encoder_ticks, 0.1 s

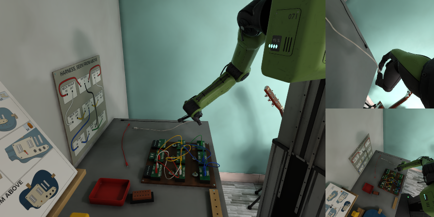R joints -33 40 93 -102 104, 70 -520 879, -53 -8 -84, -20 -96 22, 0, tips 17 36 106, 22 54 109, 6 45 63, -10 43 56. Torso joints 885. Base. Camera 593 442 1412, -28 -88 -38, -95 31 -2
1667,2507,3101,893,3234,0,17,36,106,22,54,109,6,45,63,-10,43,56,885,0,0,2048

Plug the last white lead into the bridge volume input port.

1610,2529,3174,954,3247,0,18,46,101,21,44,102,6,45,63,-10,42,57,885,0,0,2048
